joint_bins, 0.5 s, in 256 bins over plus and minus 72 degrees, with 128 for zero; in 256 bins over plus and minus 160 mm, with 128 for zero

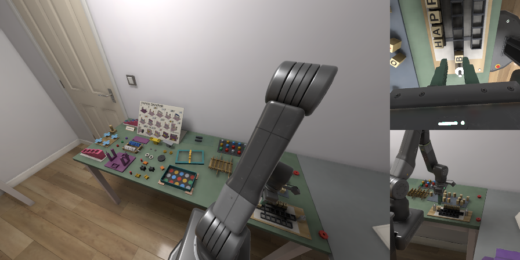R joints 24 36 120 0 24 -116, 323 -186 79, 0 0 -100, -100 -4 0, 27. Torso joints 475. Base. Camera -87 29 751, 75 27 -60, 34 -94 0

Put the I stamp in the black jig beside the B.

131 134 103 128 146 93 62 128 128 128 128
